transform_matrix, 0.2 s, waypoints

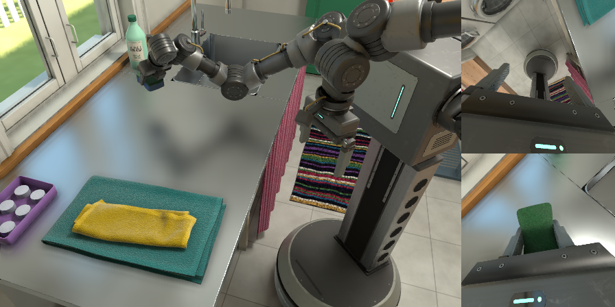R 585 -612 125, 13 -59 -80, -98 -22 0, 55. L 423 141 298, 0 0 -100, 0 -100 0, 110. Camera 862 563 821, -34 -66 -67, -89 46 1
right matrix: 0.176 -0.976 0.130 0.585 -0.779 -0.219 -0.587 -0.612 0.602 0.002 -0.799 0.125; gripper: 0.055
left matrix: 1.000 0.001 -0.001 0.423 0.001 -1.000 0.001 0.141 -0.001 -0.001 -1.000 0.298; gripper: 0.110

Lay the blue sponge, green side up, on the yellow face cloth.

right matrix: 0.278 -0.936 0.217 0.611 -0.745 -0.353 -0.566 -0.556 0.606 -0.004 -0.795 0.133; gripper: 0.053
left matrix: 1.000 0.002 0.000 0.423 0.002 -1.000 0.001 0.141 0.000 -0.001 -1.000 0.299
